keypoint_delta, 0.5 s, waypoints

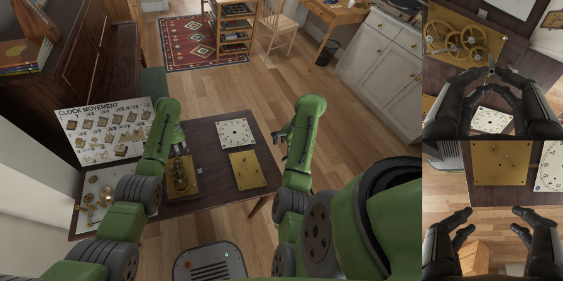R 303 654 402, 0 100 0, -22 0 98, 69, tips 18 -43 147, 18 42 147, -18 42 147, -18 -42 146. L -153 722 458, 0 100 0, -55 0 84, 7, tips 19 9 146, 18 -13 146, -18 -4 146, -18 6 146. Base. Camera 861, 0 82 57, 100 0 0

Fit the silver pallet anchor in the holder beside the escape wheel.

R500500500501500495499500504t500500500i500500500m500500500r500500500 L500539500504500494497500505t500487494i500517493m500519490r500482491 B500500500
